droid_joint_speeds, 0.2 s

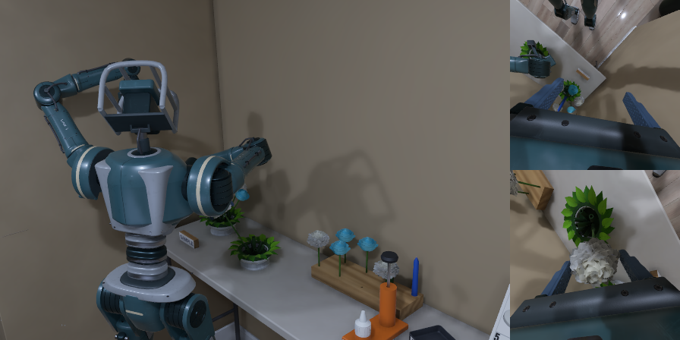R joints 94 4 -108 94 -100 98 -127, 428 -34 220, 22 -43 -88, -56 68 -47, 85. L joints -10 139 44 101 143 -100 40, 339 241 575, 0 0 -100, 0 100 0, 110. Torso joints 485. Base. Camera -1234 -926 1037, 86 38 -33, 39 -92 -5

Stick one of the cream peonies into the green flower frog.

[-0.06, 0.04, -0.07, -0.04, -0.08, -0.08, -0.04, 0.25, 0.00, 0.00, 0.00, 0.00, 0.00, 0.00, 0.00, 0.00, 0.000, 0.000, 0.000, 0.00]
